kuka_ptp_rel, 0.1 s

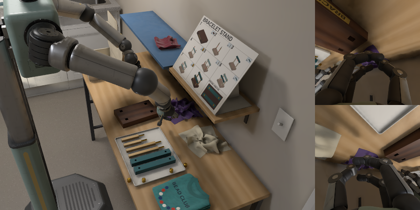R joints 74 34 -123 80 -12 -4 -3, 615 -124 98, 36 43 -83, -74 67 3, 49, tips 0 -26 145, 23 -20 124, 0 41 153, -23 -20 124. L joints 62 37 -101 81 -26 -13 -12, 609 121 93, 38 -37 -85, 70 71 0, 33, tips 0 26 145, 23 22 119, 0 -24 146, -23 10 141. Torso joints 933. Base. Camera 52 -1204 1113, 33 72 -61, 92 -39 3

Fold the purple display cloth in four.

R: PTP_REL {A1 -1.11, A2 -2.48, A3 0.22, A4 -4.73, A5 0.24, A6 2.70, A7 -1.01}
R: GRIP(49.2)
L: PTP_REL {A1 -0.42, A2 -2.61, A3 0.14, A4 -4.34, A5 0.15, A6 1.61, A7 -0.57}
L: GRIP(32.9)
L: SET_ring({ring_x 0.0, ring_y 0.8, ring_z -1.1})
